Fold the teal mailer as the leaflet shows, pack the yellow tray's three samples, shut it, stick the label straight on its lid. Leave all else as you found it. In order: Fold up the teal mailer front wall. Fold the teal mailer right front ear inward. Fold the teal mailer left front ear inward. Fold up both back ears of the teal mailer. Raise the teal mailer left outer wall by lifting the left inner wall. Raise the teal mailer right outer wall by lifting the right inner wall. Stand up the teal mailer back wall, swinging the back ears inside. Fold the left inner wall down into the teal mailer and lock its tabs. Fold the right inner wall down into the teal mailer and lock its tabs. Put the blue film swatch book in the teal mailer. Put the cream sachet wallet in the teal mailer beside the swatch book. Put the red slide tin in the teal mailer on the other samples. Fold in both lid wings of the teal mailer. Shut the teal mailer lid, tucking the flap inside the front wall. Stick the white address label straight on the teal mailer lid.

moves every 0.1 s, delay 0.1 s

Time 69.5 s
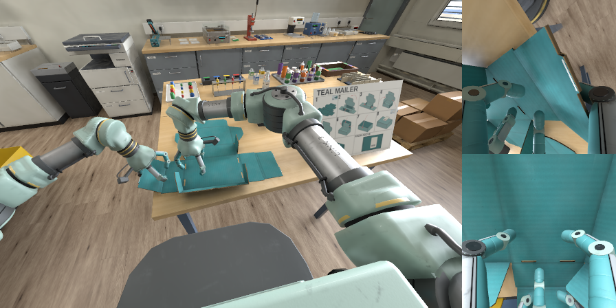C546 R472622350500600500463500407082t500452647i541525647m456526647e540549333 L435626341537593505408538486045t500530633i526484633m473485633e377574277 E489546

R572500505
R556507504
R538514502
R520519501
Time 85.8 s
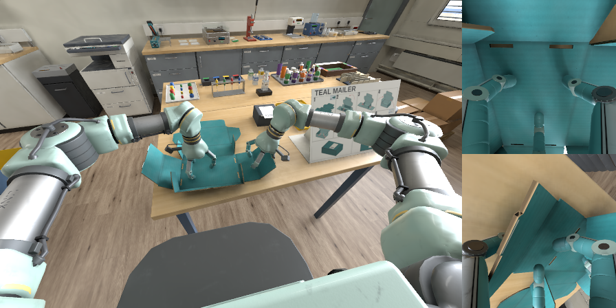C546 R524623356463593494408463486046t500468633i526515633m474515633e603561320 L468626350501600499437501577081t500548647i542476647m458476647e413558308 E489546

R486477497501500494500
R485476497501500493500t500503499
R484476497501500493500 Li499501501
R483478497501500493500
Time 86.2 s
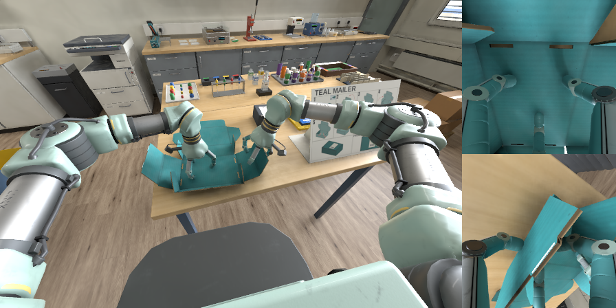C546 R520616355469595496406469486046t500468633i526515633m474515633e599555323 L468626350501600499437501577081t500548647i542476647m458476647e413558308 E489546

R483479497501500492500t500503499 Lt500499499m503501501
R481480497501500492500t500503499
R479482497501500492500
R477484497501500492500 Lt500500501
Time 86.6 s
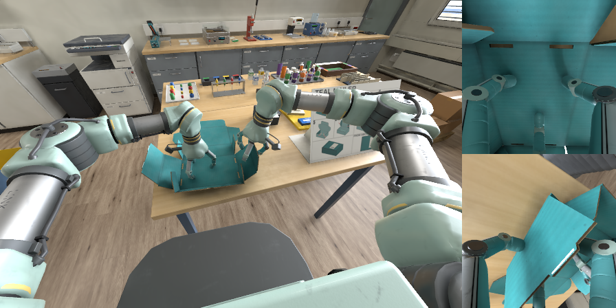C546 R515610354477597497404477486045t500469632i526515633m474515633e592549326 L468626350501600499437501577080t500547646i542476646m458476647e413558308 E489546

R476487496501500491500
R475489496501500491500 Lt500501501m504500501
R474491496501500491500
R473493496502500491500 Lt500501500
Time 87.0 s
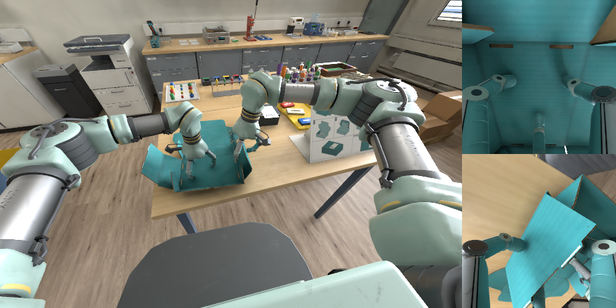C546 R508606353487599498402487486045t500470632i526515633m474515633e581544330 L469626350501600499437501577080t500547647i542476646m458476647e413558308 E489546

R473495496502500492500
R478497496501500493500t500501500
R486498497 Lt500502500
hold
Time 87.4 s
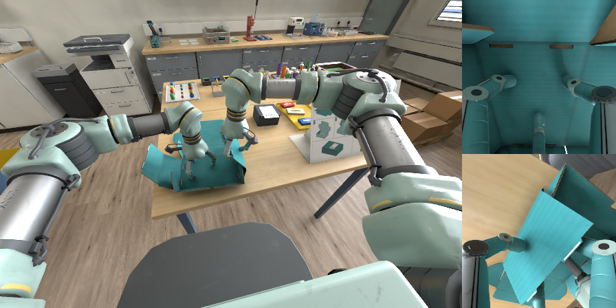C546 R502605352495600499401495485045t500470632i526515633m474515633e572541332 L469626350501600499437501577080t500547646i542476646m458476647e413558308 E489546

Rt500500501
Li499500501
hold
R502499501500500502500
R515498503499500508500t500500501 Lm505500500
